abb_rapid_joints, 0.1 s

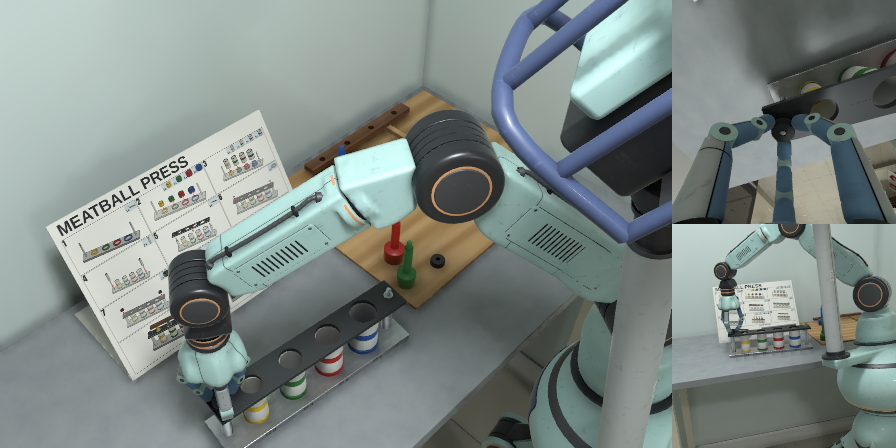R joints -41 36 80 -7 57 -159, 423 380 119, -1 1 -100, -92 -39 0, 25, tips 0 -21 147, 17 9 147, -19 11 147. Torso joints 239. Base. Camera -61 787 1128, 39 -57 -73, -83 -56 0
MoveAbsJ [-40.9,36.1,79.9,-6.8,57.1,-158.9], vmax, fine, tool0;
g_MoveTo 25.1;
Set_thumb [0.0,-20.7,147.3];
Set_index [16.9,9.2,146.8];
Set_middle [-18.5,11.2,146.7];
Set_torso [238.6];
Set_base [0.0,0.0,0.0];

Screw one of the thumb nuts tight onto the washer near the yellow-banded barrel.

MoveAbsJ [-40.9,36.0,80.1,-6.9,56.8,-131.4], vmax, fine, tool0;
g_MoveTo 7.5;
Set_thumb [0.0,-9.4,141.6];
Set_index [3.3,2.2,139.2];
Set_middle [-5.4,2.7,140.1];
Set_base [-0.2,-0.2,0.0];
